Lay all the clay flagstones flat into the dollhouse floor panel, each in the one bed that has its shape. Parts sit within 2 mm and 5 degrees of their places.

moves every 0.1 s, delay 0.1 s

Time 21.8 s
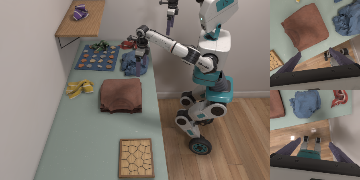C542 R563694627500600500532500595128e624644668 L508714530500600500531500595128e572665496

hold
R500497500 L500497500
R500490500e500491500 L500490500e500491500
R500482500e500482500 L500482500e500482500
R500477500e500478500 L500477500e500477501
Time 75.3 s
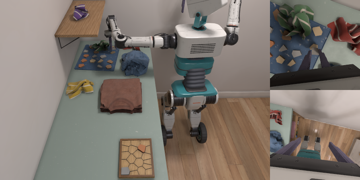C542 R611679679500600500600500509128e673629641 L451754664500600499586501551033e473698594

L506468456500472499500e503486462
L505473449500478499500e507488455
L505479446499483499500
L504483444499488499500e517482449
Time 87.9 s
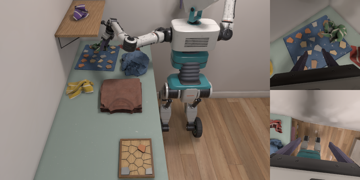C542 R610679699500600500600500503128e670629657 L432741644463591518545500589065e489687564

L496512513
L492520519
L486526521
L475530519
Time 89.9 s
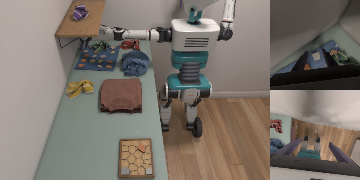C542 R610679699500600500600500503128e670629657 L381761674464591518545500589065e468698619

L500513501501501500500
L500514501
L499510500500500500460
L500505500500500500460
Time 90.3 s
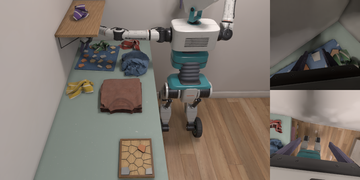C542 R610679699500600500600500503128e670629657 L381765674464591519546500589065e468698619

L500502500500500500460
hold
L500500500500500500460
L500500500500500500460
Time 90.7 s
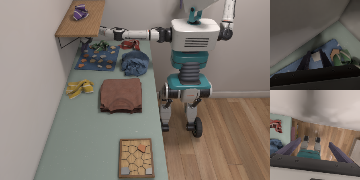C542 R610679699500600500600500503128e670629657 L381766674464591519546500589039e468698620

hold
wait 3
L504492500
L510484500500501500500
L524483498500503500500
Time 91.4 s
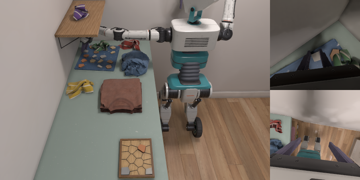C542 R610679699500600500600500503128e670629657 L382765674464591519545500589039e468698618

L538488496500505500500e502492456
L550493493500508500500e507493449
L557496491500511499500
L560497489500513498500
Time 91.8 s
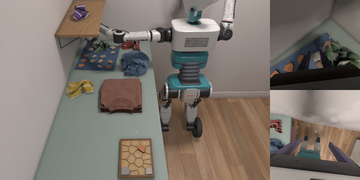C542 R610679699500600500600500503128e670629657 L397759673463591521552501586039e469694601

L561496487499514498500
L560491485499516498500
L557485484500517498500e521498460
L551477485500516499500
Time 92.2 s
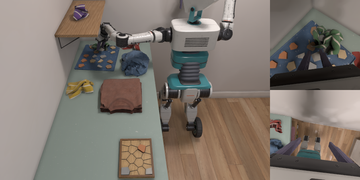C542 R610679699500600500600500503128e670629657 L422757667469591528568501573039e476690581

L544471487499514499500
L535470489499511499500
L526472493500507499500
L518477496500504499500
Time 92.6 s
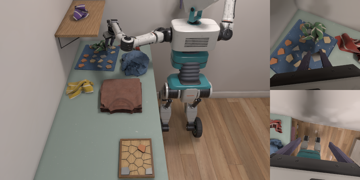C542 R610679699500600500600500503128e670629657 L442745661475591533582501558039e485689568

L512484498
L506492499
L502497499
hold
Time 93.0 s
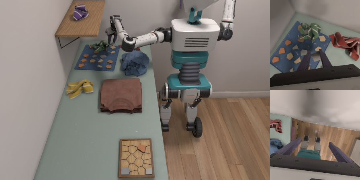C542 R610679699500600500600500503128e670629657 L447738660477591534583501555039e486688566

hold
B499500500
B495500505
B487500513
B478500523
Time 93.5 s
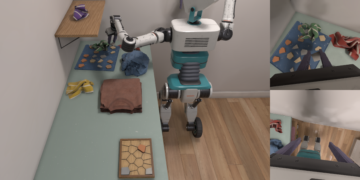C542 R610679698500600500600500504128e670629656 L447738658477591534583501555039e487688565

B468499533
L500500498 B459498542
B451498549
R499499499 L500499498 B445497556
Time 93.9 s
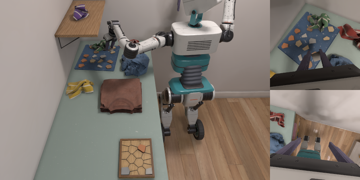C542 R602679685500600500599500513128e666629649 L444738630474591531578501563039e492688541

R499500499 B440497561
R500500499 B436496566
B434496568
B432495570
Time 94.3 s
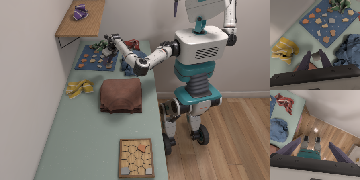C542 R590679657500600500595500531128e660629633 L445738574468591526565501576039e509688495

B432495569
B434496568
B438496564
B442497560
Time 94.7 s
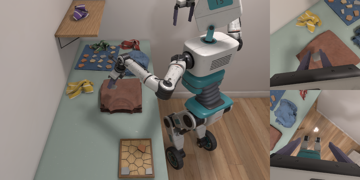C542 R584679623500600500586500550128e657629615 L460738511463591519547500588039e539688448

B448497554
B455498547
B463499538
R500501502 B471499530
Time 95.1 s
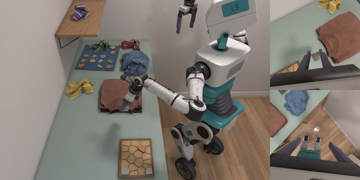C542 R584679596500600500577500564128e657629600 L481738465461591513532500595039e569688416

L499501502 B480499520
B490500510
L499500502
hold
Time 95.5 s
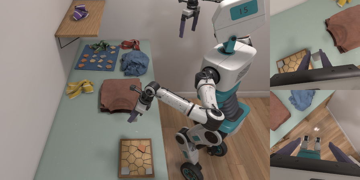C542 R586679585500600500572500569128e659629594 L491738448460591510526500597039e582688404

R500500501
hold
hold
hold
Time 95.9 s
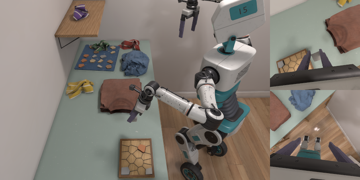C542 R586679586500600500572500569128e659629594 L490738448460591510526501597039e582688405

L499501499
L497503491
L493507481
L488511470
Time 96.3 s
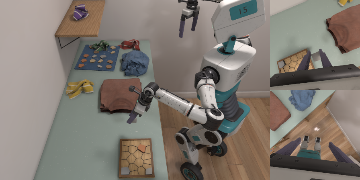C542 R586679586500600500572500569128e659629594 L489739446460591510526501597039e582688405

L484515461500499500500
L482520455
L481524454
L485528461
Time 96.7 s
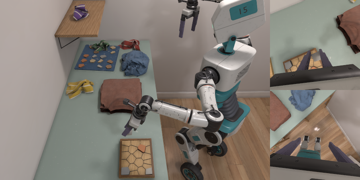C542 R586679586500600500572500569128e659629594 L482746428461591511525500597039e582690404

L489529472e495512500
L494526485
L497522494500499500500
L500515498
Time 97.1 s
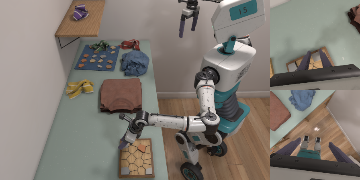C542 R586679586500600500572500569128e659629594 L478758418460591510525500597039e580695404

L500508500
L500503500
L500501501
hold
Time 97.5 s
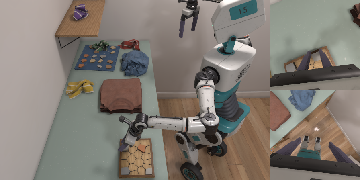C542 R586679586500600500572500569128e659629594 L478761418460591510524500597039e580695404

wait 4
L500502500
L500504501
L500506501
L500506500
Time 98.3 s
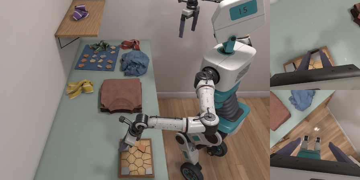C542 R586679586500600500572500569128e659629594 L478762418460591510524500597039e580696404

L499504500
L499502500
L500501500
L500501500
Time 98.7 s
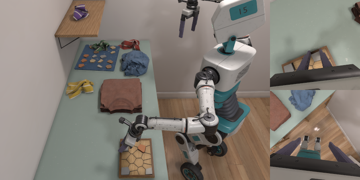C542 R586679586500600500572500569128e659629594 L478764418460591510524500597039e579696404

hold
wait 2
L501500500500500500510
L501500500500500500506
L500500500
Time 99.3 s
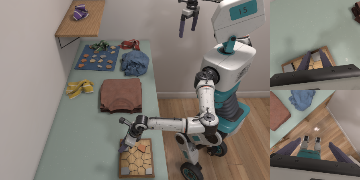C542 R586679586500600500572500569128e659629594 L478764418460591510524500597039e579696404

hold
hold
hold
hold
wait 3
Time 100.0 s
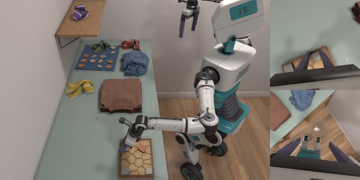C542 R586679586500600500572500569128e659629594 L478764418460591510524500597045e579696404

L501495500
L502487500500501500500
L505482501499506498522
L510483503498513494500
